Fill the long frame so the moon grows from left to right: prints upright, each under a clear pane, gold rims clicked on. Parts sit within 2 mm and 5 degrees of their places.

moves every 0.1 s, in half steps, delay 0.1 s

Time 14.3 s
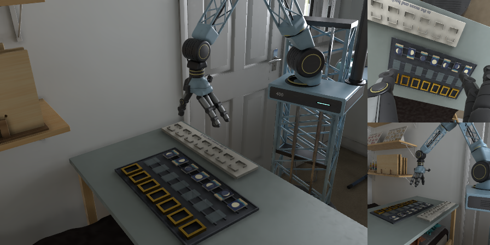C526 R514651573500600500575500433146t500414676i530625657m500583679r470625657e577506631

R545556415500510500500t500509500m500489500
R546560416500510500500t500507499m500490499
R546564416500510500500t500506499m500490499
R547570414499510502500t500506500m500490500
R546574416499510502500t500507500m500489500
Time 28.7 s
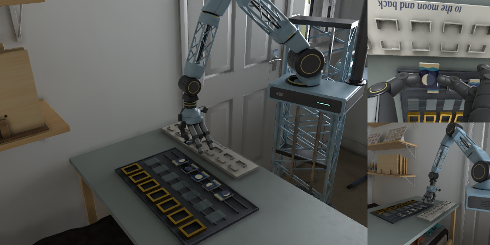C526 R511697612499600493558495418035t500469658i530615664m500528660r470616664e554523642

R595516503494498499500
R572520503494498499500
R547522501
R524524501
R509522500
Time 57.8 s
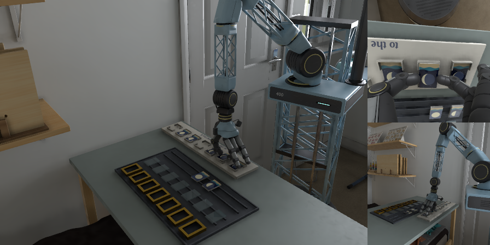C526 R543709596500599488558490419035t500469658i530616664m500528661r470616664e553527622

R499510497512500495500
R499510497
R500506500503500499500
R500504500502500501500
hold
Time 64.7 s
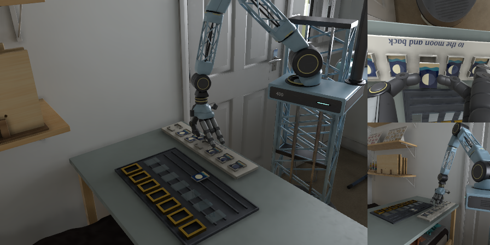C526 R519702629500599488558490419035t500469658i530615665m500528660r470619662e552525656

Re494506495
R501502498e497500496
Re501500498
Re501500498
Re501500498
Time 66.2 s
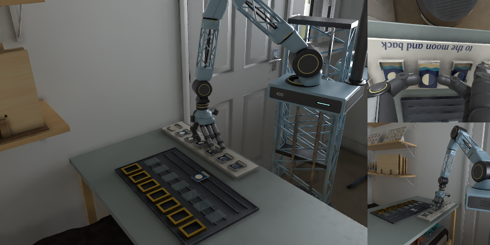C526 R519709629501599489558491419035t500469658i530615665m500528660r470619662e547530654

R497510496511500496500i500504496e493506438
R499510497508500497500e494506454
Re495504478
R500502500502500501500
hold
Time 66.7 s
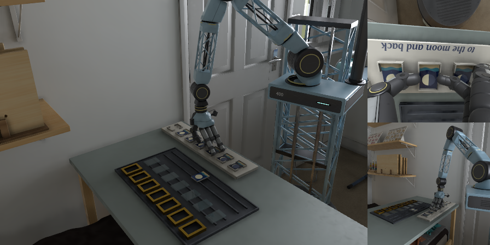C526 R519711629503600495558494419035t500469658i530614666m500528660r470619662e546531644

hold
hold
Ri500501500m500499500
R500498500t500500501m500499500
R500490500t500499500m500501500
R500480496i500499501
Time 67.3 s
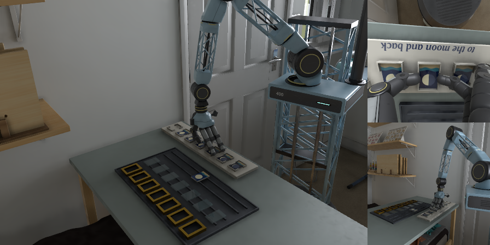C526 R519711629503600495558494419035t500469658i530615665m500528661r470619662e547530644

R498464481t500498500i500501500m500503500r500501499
R495454460t500497500i500506496m500503500r500503497
R493454429502500501500i500507494r500504496
R490460403
R489470387504500502500i500506495
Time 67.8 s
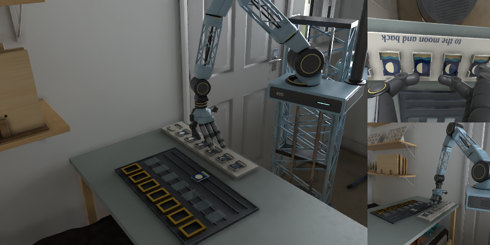C526 R518701618502600495558495419041t500467658i530620661m500531661r470618663e555523635

R487482382504502502500r500503497
R487492377
R487498377502502501500i500501499r500503497
R488504380502500501500
R490508381502500501500
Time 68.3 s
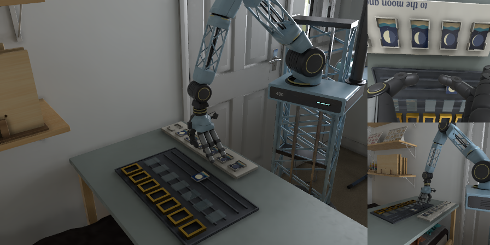C526 R515697587501600498557498418042t500466658i530624658m500532661r470616664e559525611

R488514394502500501500
R489520410501500503500i500502498r500506495
R494528437501500503500
R496530462
R499526484r500505496
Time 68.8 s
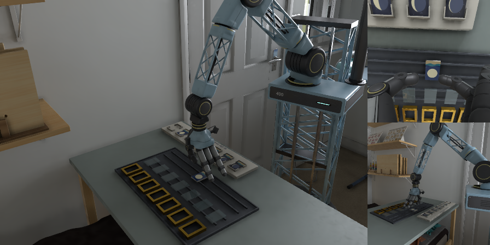C526 R513703563500600500557500418042t500466658i530623659m500532661r470618663e559533596

R500516496r500505496
Rr500505496
R499502502r500504496
Rr500503497
hold
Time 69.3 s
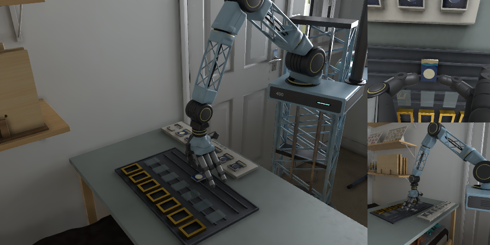C526 R513706562500600500557500418042t500466658i530623659m500532661r470623659e558535595

hold
R502514501
R503530499
R501532498
R500524500
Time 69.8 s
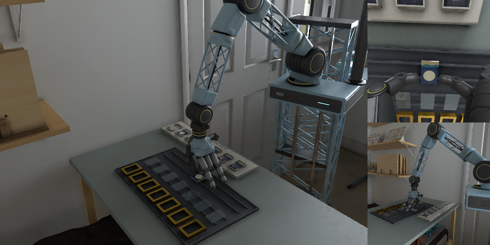C526 R513710562500600500557500418042t500466658i530623659m500532661r470624657e556538593

R501514503
R500508500
hold
hold
hold
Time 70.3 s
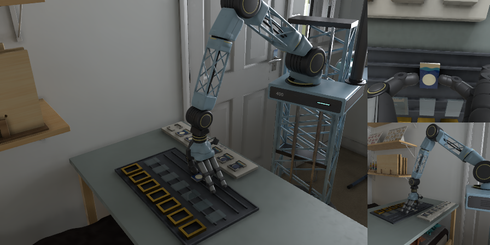C526 R513712562500600500557500418042t500466658i530623659m500532661r470624657e555540593

Rt500503500i500502498m500498499
Rt500506500m500494499
hold
Rt500505500m500495500
Rt500500499i500502498m500499499r500499501
Ri500500499m500498499r500496503
Ri500499501r500494505
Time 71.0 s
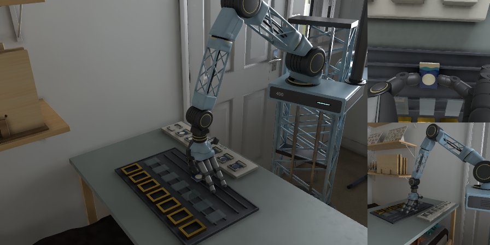C526 R513712562500600500557500418036t500469658i530622660m500528660r470624657e555540593

R500498500m500499500r500494505
R500496500t500501499i500501499m500499500r500495504
R500494500
R498488504m500498500
R495466520t500501500i500498501e514474516
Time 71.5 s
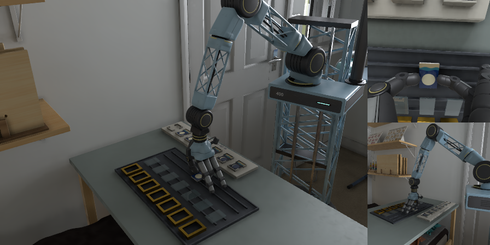C526 R513712562500600500557500418036t500469657i530620661m500528660r470617663e555539593

R491444540i500497502r500499501
R483438570498500499500i500496503
R477446596496500498500t500502500
R471462613
R472476620496500500500
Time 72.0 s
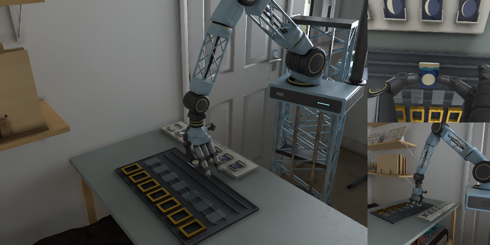C526 R509699579500600498557498418035t500469658i530616664m500528660r470616664e557527611

R472490620
R469496621497500501500
R469500621498500499500
R471500622496500498500
R471502622e487504594
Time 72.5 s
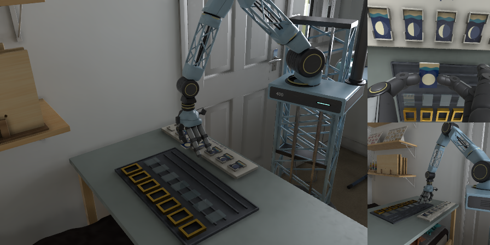C526 R501696610500600495557496418035t500469658i530615664m500528660r470616664e551526637

R471502622496500500500e491506589
R471500617e493508590
R469500621497500501500e496510594
R471500622497500501500e498512593
R472500620497498501500e502516590
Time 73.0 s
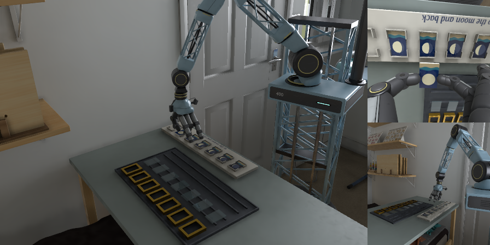C526 R493697642500600492557493418035t500469658i530615664m500528660r470616664e550528662

R470502619497498501500e503520589
R471508617497500501500e500526585
R473512607497500501500e498528575
R480518590497500501500e496530563
R485522562
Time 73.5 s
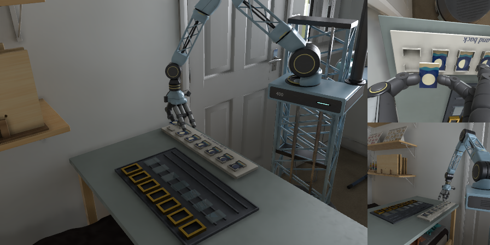C526 R486698670500599489558491419035t500469658i530615664m500528660r470616664e550533680

R490524538
R495522515
R500518504
R500510500
hold
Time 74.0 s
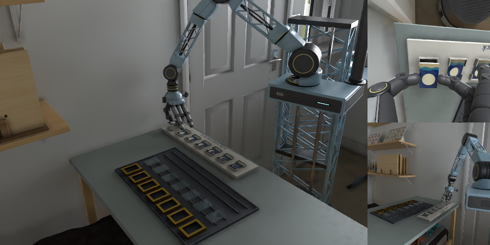C526 R483704679500599488558491419035t500469658i530615664m500528660r470616664e547539687

R501500498500500500500
hold
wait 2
R501512498
R500524496
R500526496
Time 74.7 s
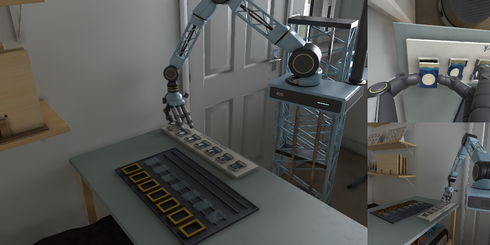C526 R483706679500599488558491419035t500469658i530615664m500528660r470616664e546541687

R501516498
R503506504
R504502506
R503504504504500496500
R500508500510500494500
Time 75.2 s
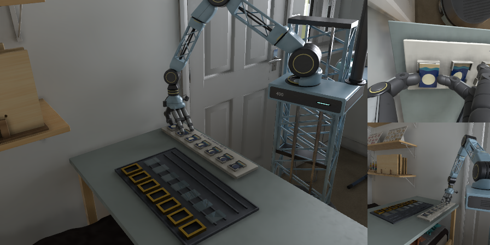C526 R484709679500599488558491419035t500469658i530615664m500528660r470616664e545543686

R497510496512500495500
R499510497508500497500
hold
R503502499502500501500
hold
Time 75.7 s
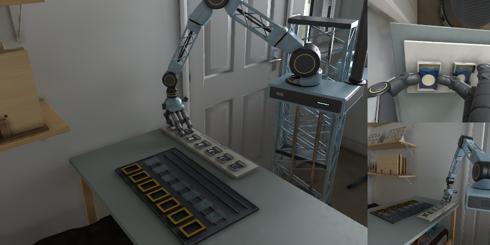C526 R483711679503600495558494419035t500469658i530615664m500528660r470616664e542543680

hold
Rt500501500m500498499
R500498500m500499500
R500490500t500499500m500501500
R500480496
R495464479t500498500m500502500
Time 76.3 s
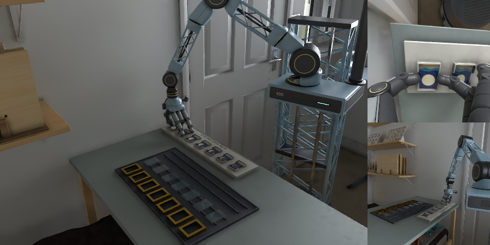C526 R483710679503600495558494419036t500469658i530615664m500528660r470616664e543542679

R487454460t500497500i500504497m500504500r500504497
R476454428i500506495r500506495
R468462399502500501500i500507494r500507494
R463472381i500506495r500505495
R461482376504502502500r500504497e485498405
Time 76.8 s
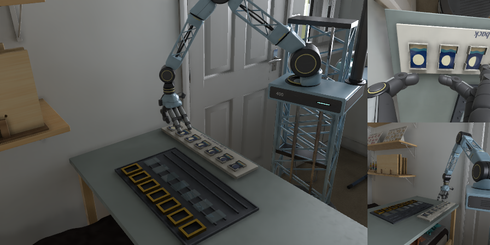C526 R478699661502600496558495419042t500466658i530621660m500532660r470621660e543536666

R460490375e483508404
R461498371
R460500373502500501500
R461500376504500502500
R460504373
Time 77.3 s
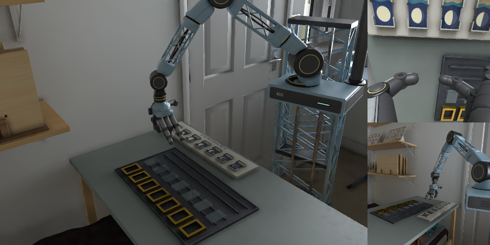C526 R468698628502600498557497418043t500466658i530624657m500532660r470625657e539540642

R461508376501502503500
R466516389501502503500
R471520405
R479528434
R487530462
